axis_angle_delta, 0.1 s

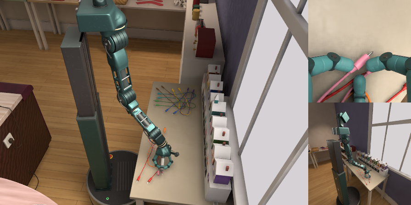R 307 -302 8, -11 -55 -83, -92 -25 29, 20, tips 0 -19 137, 16 9 136, -16 9 136. Base. Camera 171 -1120 1309, 7 74 -67, 100 -8 2

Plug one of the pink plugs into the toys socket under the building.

position: 0.2 -0.1 -0.1; rotation: -0.53 -0.80 -0.28 0.5; gripper: 2.0; thumb: 0.0 -0.1 0.0; index: 0.0 0.0 0.0; middle: 0.1 -0.1 0.0
base: 0.0 0.0 0.0
